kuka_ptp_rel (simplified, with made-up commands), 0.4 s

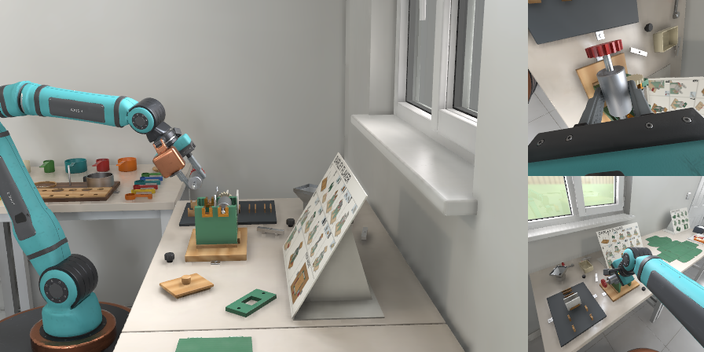R joints -1 -30 127 11 50 71, 477 38 162, 54 16 -83, 80 21 56, 38. Camera 1094 -1551 586, -25 94 -24, 97 25 -2

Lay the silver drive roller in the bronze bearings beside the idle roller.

PTP_REL {A1 11.11, A2 2.82, A3 2.14, A4 20.34, A5 -8.46, A6 -24.54}
GRIP(28.3)
